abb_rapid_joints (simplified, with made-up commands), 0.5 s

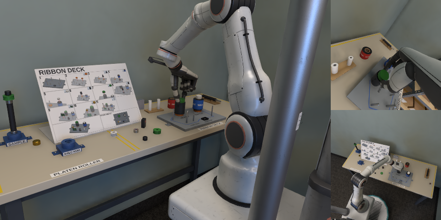R joints 19 19 101 -67 60 77, 605 -323 106, 2 -9 -100, 14 -99 9, 21, tips 15 37 176, 24 95 178, 9 64 89, -15 61 79, -31 60 72. Torso joints 428. Base. Camera -204 604 450, 67 -67 -32, -70 -71 5
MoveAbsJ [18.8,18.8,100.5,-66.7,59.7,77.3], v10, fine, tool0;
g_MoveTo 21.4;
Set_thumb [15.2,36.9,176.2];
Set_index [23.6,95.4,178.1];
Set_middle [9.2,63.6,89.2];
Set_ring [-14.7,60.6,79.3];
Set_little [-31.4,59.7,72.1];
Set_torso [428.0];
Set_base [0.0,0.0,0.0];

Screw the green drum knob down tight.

MoveAbsJ [19.2,17.9,101.8,-66.4,56.9,76.7], v20, fine, tool0;
g_MoveTo 23.7;
Set_thumb [17.1,34.9,176.4];
Set_index [23.4,97.3,178.4];
Set_middle [9.2,63.1,89.2];
Set_ring [-15.0,61.0,78.9];
Set_little [-30.9,59.7,72.2];
Set_base [0.2,0.0,0.0];
